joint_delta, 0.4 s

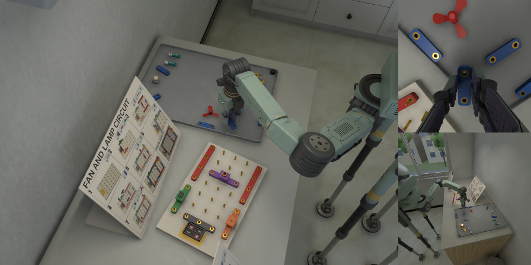R joints -66 107 86 114 73 87 -6, 663 49 67, 0 0 -100, -67 -74 0, 19. Torso joints 576. Base. Camera 554 939 1227, 14 -56 -82, -96 -28 3

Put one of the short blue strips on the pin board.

R365520470538471505417492 B500500500
